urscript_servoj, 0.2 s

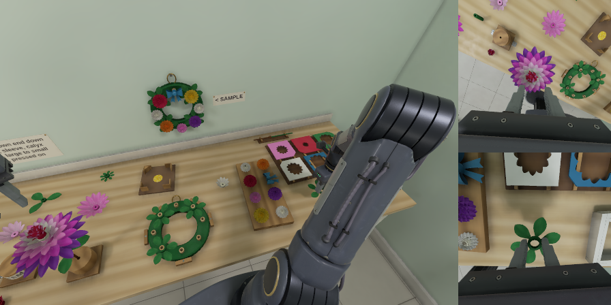R joints 40 18 -20 103 -6 43 -49, 266 -548 89, 0 0 -100, -10 -100 0, 26. L joints -20 14 -17 80 -16 88 15, 447 266 343, 0 0 -100, 20 -98 0, 36. Torso joints 507. Base. Camera 43 -39 723, 62 -33 -72, -47 -88 0
servoj([0.6923, 0.3057, -0.3538, 1.7976, -0.1102, 0.7572, -0.8470]) # right
rq_move(194) # right
servoj([-0.3503, 0.2380, -0.3028, 1.3947, -0.2774, 1.5434, 0.2659]) # left
rq_move(172) # left
set_torso([0.507])
set_base([0.000, 0.000, 0.0000])

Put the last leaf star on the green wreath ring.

servoj([0.5577, 0.2159, -0.3701, 1.9263, -0.1980, 0.7429, -0.6470]) # right
rq_move(202) # right
servoj([-0.3499, 0.2385, -0.3028, 1.3937, -0.2767, 1.5436, 0.2655]) # left
set_base([0.000, 0.000, -0.0001])
